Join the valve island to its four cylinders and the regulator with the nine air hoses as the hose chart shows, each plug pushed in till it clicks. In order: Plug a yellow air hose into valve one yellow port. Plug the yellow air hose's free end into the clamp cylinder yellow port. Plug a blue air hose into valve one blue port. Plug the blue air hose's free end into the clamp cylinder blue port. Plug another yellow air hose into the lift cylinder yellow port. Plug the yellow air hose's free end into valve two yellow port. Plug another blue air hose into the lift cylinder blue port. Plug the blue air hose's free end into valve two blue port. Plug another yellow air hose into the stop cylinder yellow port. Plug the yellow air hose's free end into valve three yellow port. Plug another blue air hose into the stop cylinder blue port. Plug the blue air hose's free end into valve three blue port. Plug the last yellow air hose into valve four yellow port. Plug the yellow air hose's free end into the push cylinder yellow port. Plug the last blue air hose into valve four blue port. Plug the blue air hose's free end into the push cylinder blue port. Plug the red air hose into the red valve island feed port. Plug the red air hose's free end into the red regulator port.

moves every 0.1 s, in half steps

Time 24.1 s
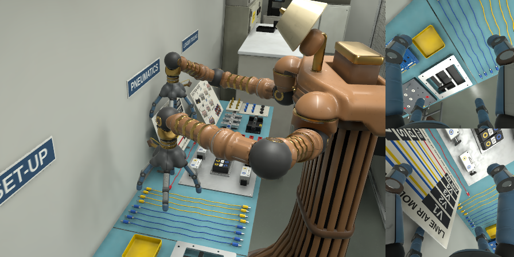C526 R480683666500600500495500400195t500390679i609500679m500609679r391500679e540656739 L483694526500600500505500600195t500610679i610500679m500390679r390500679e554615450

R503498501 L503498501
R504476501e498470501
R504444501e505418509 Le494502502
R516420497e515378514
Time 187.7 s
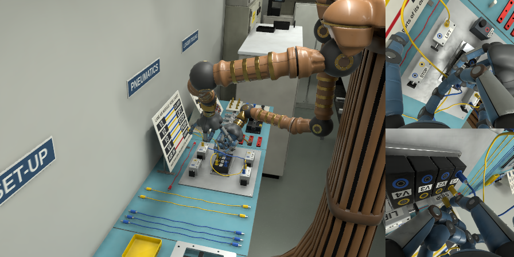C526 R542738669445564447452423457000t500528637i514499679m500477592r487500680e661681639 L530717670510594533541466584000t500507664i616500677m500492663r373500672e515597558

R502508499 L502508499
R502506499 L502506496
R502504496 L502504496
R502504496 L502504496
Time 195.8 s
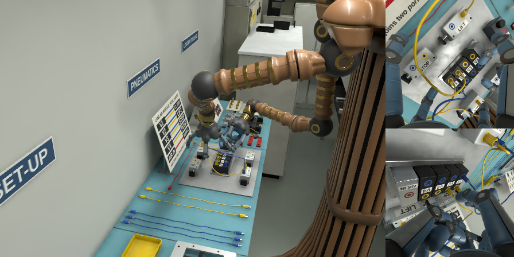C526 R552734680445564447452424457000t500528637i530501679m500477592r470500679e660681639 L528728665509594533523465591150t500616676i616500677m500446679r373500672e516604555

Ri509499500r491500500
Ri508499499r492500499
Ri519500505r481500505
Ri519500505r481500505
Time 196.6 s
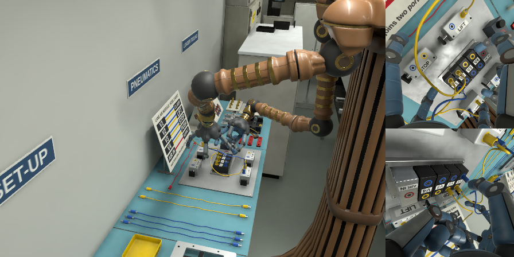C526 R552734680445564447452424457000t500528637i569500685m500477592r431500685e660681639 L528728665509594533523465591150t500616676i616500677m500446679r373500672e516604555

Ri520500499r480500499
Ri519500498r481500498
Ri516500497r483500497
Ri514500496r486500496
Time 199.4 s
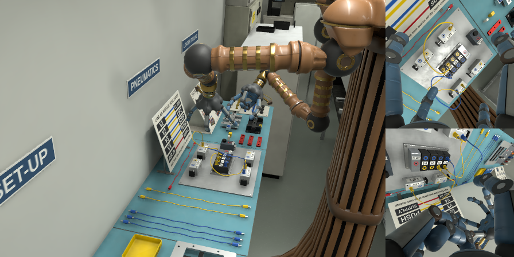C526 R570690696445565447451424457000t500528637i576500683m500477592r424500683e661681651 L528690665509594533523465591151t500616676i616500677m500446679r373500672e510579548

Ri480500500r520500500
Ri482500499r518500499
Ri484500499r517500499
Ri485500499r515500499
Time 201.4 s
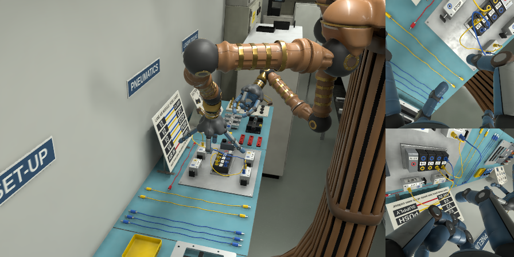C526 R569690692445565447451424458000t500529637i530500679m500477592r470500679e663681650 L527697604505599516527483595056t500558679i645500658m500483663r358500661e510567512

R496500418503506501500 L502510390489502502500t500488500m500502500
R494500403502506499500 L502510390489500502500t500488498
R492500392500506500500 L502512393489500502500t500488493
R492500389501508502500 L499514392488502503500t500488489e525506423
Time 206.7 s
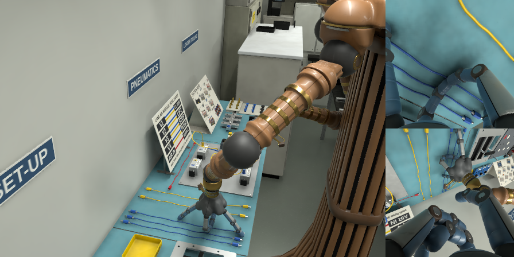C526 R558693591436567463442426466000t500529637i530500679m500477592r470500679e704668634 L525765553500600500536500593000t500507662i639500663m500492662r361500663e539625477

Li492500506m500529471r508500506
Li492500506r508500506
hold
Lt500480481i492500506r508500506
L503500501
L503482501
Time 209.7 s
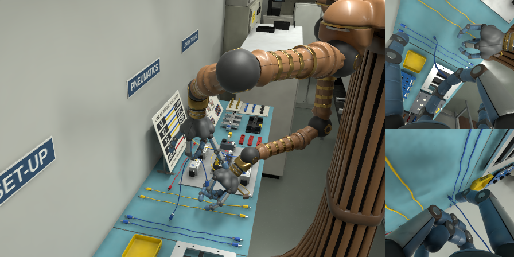C526 R519743567432567470439426472000t500529637i530500679m500477591r470500679e659681639 L508677555500600500550500586000t500506663i616500677m500492662r373500672e531561464

hold
R504498502
hold
hold
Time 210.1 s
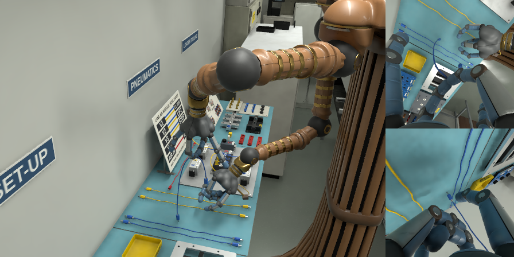C526 R519743567432567469439426472000t500528637i530500679m500477592r470500679e658681639 L508677555500600500550500586000t500506663i616500677m500492662r373500672e531561464

hold
hold
R502498499
hold
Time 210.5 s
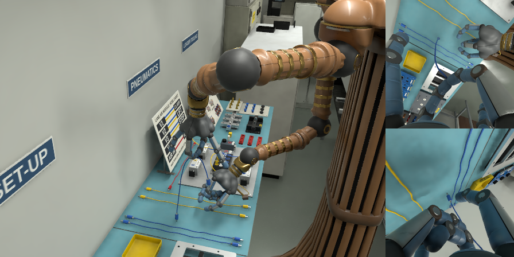C526 R519743567432567469439426472000t500529637i530500679m500477591r470500679e658681639 L508677555500600500550500587000t500506663i616500677m500492662r373500672e531561464

hold
hold
hold
hold
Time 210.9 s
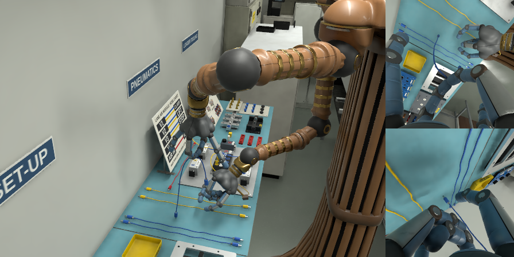C526 R519743567432567469439426472000t500528637i530500679m500477592r470500679e657681639 L508677555500600500550500587000t500506663i616500677m500492662r373500672e531561464

hold
hold
hold
hold
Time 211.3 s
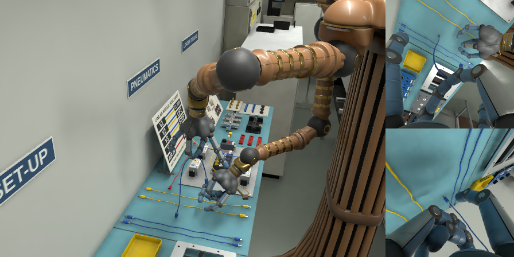C526 R519743567432567469439426472000t500529637i530500679m500477591r470500679e657681639 L508677555500600500550500587000t500506663i616500677m500492662r373500672e531561464

hold
hold
hold
hold
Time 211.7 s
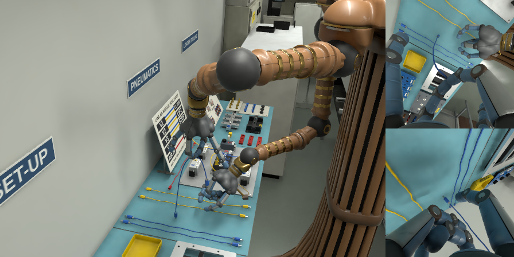C526 R519743567432567469439426472000t500529637i530500679m500477591r470500679e657681639 L508677555500600500550500586000t500506663i616500677m500492662r373500672e531561464

hold
hold
hold
hold
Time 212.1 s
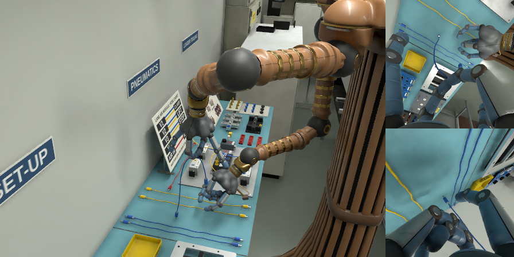C526 R519743567432567469439426472000t500529637i530500679m500477591r470500679e657681639 L508677555500600500550500586000t500506663i616500677m500492662r373500672e531561464

hold
hold
hold
hold
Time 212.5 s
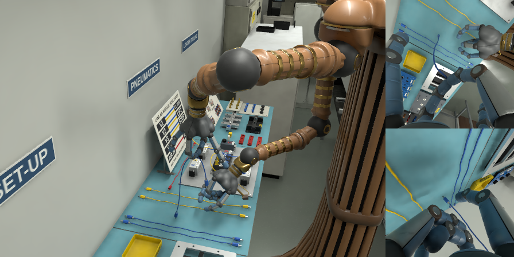C526 R519743567432567469439426472000t500529637i530500679m500477591r470500679e657681639 L508677555500600500550500586000t500506663i616500677m500492662r373500672e531561464

hold
hold
hold
hold
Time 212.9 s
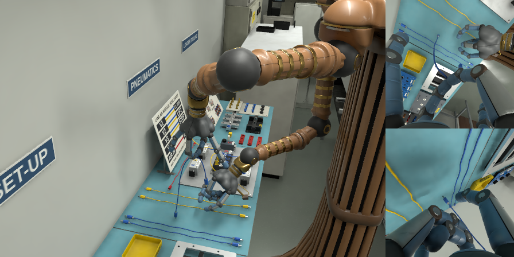C526 R519743567432567469439426472000t500529637i530500679m500477591r470500679e657681639 L508677555500600500550500587000t500506663i616500677m500492662r373500672e531561464

hold
hold
hold
hold
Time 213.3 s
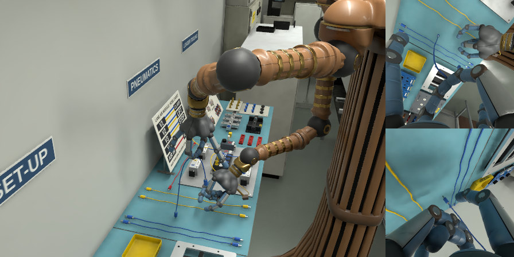C526 R519743567432567469439426472000t500529637i530500679m500477591r470500679e657681639 L508677555500600500550500587000t500506663i616500677m500492662r373500672e531561464

hold
hold
hold
hold
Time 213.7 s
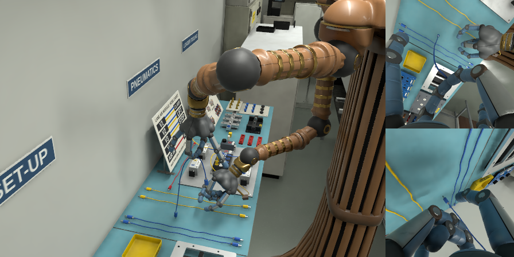C526 R519743567432567469439426472000t500529637i530500679m500477591r470500679e657681639 L508677555500600500550500586000t500506663i616500677m500492662r373500672e531561464

hold
hold
hold
hold
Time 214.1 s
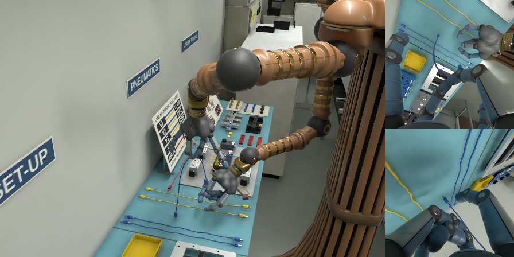C526 R519743567432567469439426472000t500529637i530500679m500477591r470500679e657681639 L508677555500600500550500586000t500506663i616500677m500492662r373500672e531561464

hold
hold
hold
hold
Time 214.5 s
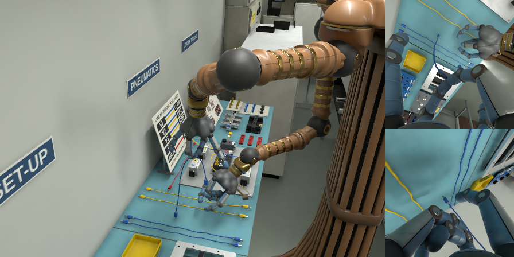C526 R519743567432567469439426472000t500529636i530500679m500477591r470500679e657681639 L508677555500600500550500586000t500506663i616500677m500492662r373500672e531561464

hold
hold
hold
hold
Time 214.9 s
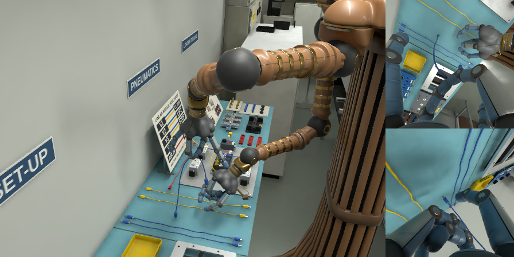C526 R519743567432567469439426472000t500529637i530500679m500477591r470500679e657681639 L508677555500600500550500587000t500506663i616500677m500492662r373500672e531561464

hold
hold
hold
hold
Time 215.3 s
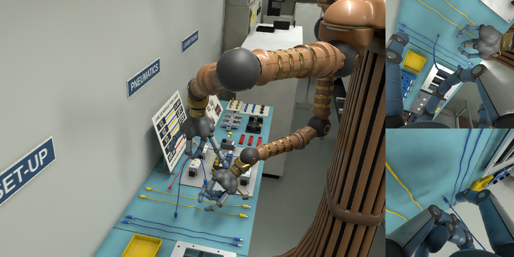C526 R519743567432567469439426472000t500529636i530500679m500477591r470500679e657681639 L508677555500600500550500586000t500506663i616500677m500492662r373500672e531561464

hold
hold
hold
hold
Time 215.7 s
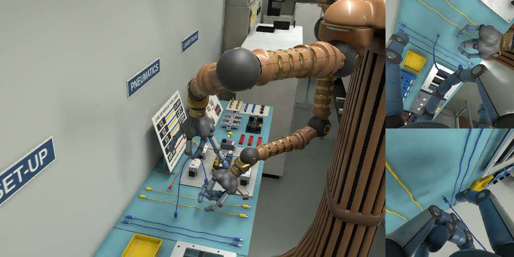C526 R519743567432567469439426472000t500529637i530500679m500477591r470500679e657681639 L508677555500600500550500586000t500506663i616500677m500492662r373500672e531561464

hold
hold
hold
hold
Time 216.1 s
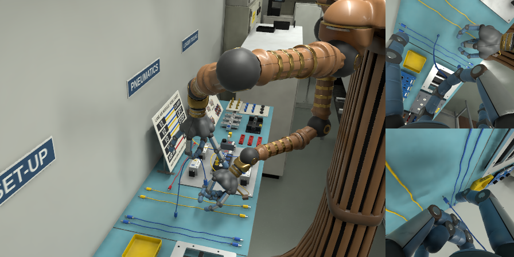C526 R519743567432567469439426472000t500529637i530500679m500477591r470500679e657681639 L508677555500600500550500586000t500506663i616500677m500492662r373500672e531561464

hold
hold
hold
hold
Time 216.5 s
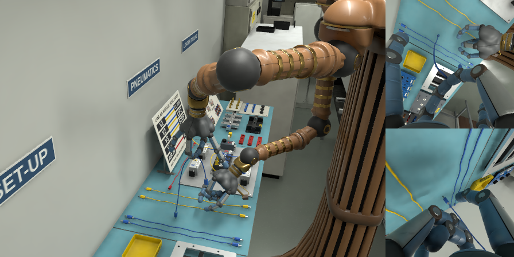C526 R519743567432567469439426472000t500529637i530500679m500477591r470500679e657681639 L508677555500600500550500586000t500506663i616500677m500492662r373500672e531561464

hold
hold
hold
hold
